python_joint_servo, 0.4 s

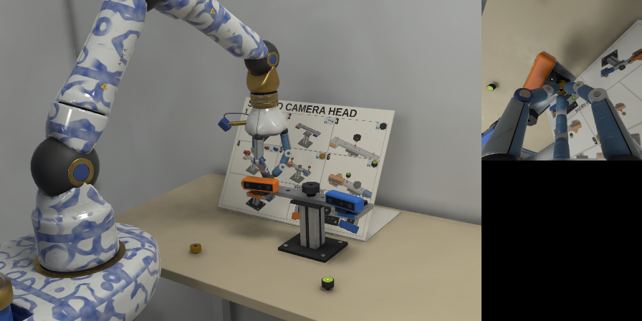R joints 9 27 -3 101 2 52 -24, 515 -93 161, 1 0 -100, 98 18 1, 12, tips 0 -13 147, 12 6 147, -12 7 147. Torso joints 536. Base. Camera -533 -855 603, 74 60 -30, 61 -79 -7
arm.servo_j([0.156, 0.468, -0.058, 1.759, 0.034, 0.907, -0.414])
arm.gripper.move(0.012)
arm.move_thumb(0.000, -0.013, 0.147)
arm.move_index(0.012, 0.006, 0.147)
arm.move_middle(-0.012, 0.007, 0.147)
torso.move(0.536)
base.move(0.000, 0.000, 0.000)

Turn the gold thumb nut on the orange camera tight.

arm.servo_j([-0.008, 0.498, -0.262, 1.766, 0.149, 0.892, 0.413])
arm.gripper.move(0.011)
arm.move_thumb(0.000, -0.014, 0.147)
arm.move_index(0.010, 0.006, 0.147)
arm.move_middle(-0.012, 0.010, 0.149)
torso.move(0.535)
